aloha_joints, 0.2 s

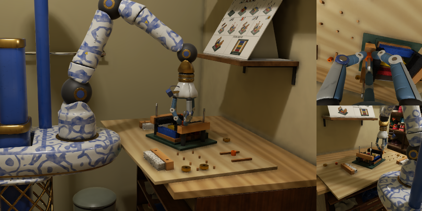R joints -12 17 -32 112 10 54 -116, 446 -108 119, -1 -1 -100, -3 100 -1, 13, tips 0 -15 147, 12 7 146, -13 7 146. Torso joints 519. Base. Camera -7 -1385 445, 26 95 -20, 97 -26 3
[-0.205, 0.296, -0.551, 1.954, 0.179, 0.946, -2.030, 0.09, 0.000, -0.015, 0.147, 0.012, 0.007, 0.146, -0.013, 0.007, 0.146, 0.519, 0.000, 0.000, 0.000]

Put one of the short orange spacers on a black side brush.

[-0.206, 0.291, -0.552, 1.950, 0.175, 0.954, -2.027, 0.11, 0.000, -0.015, 0.146, 0.013, 0.008, 0.146, -0.014, 0.008, 0.146, 0.519, 0.000, 0.000, 0.000]
